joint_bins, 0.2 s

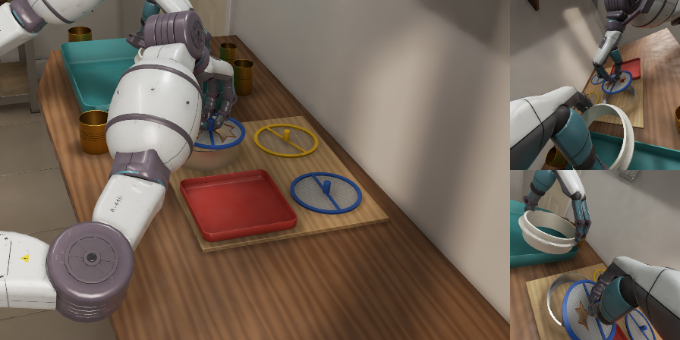R joints 120 21 -57 85 -123 82 -154, 915 40 915, 5 2 -100, 88 47 6, 1, tips 22 45 153, 30 65 154, 5 69 155. L joints 115 35 -34 71 80 -95 -29, 920 271 958, 2 -3 -100, -55 83 -3, 119, tips 22 18 149, 31 -137 149, 6 -136 153. Torso joints 196. Camera 399 -1142 1610, 40 75 -53, 90 -43 7

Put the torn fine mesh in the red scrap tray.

124 143 133 137 133 130 124 0 128 129 127 128 128 128 128 127 127 128 128 128 128 128 128 128 255 128 128 128 128 128 128 128 128 128 128
